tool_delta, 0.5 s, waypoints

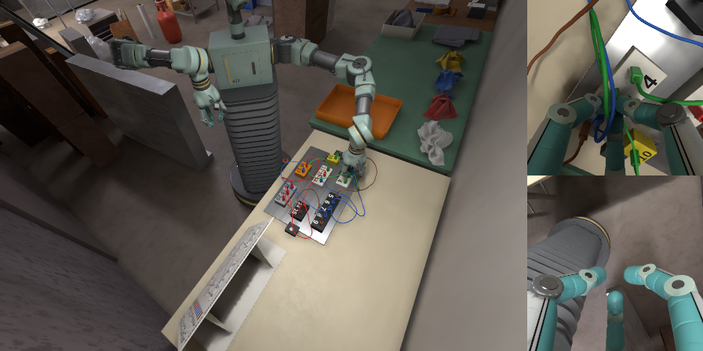R -255 593 721, 0 100 0, -100 0 -7, 23, tips 0 -19 146, 17 9 147, -17 10 147. L 295 866 629, 3 100 2, -84 4 -54, 2, tips 0 9 145, 8 -4 145, -8 -5 145. Base. Camera 947, -8 80 59, 99 10 0

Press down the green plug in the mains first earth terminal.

R500500500500500500501t500500500i500500500m500500500 L499500514500500500498t500498499i498501499m503501499 B500500500
